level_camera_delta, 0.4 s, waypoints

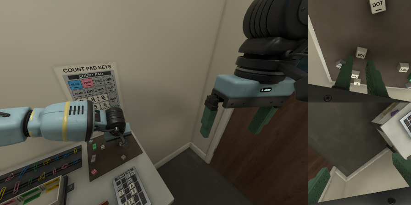R 174 168 176, 0 100 0, -100 0 -9, 110. L -178 435 377, -15 93 35, -92 -1 -39, 23. Base. Camera 473, 0 49 87, 100 0 0

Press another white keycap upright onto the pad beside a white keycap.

R500500500 L500511500500501500500 B500500500
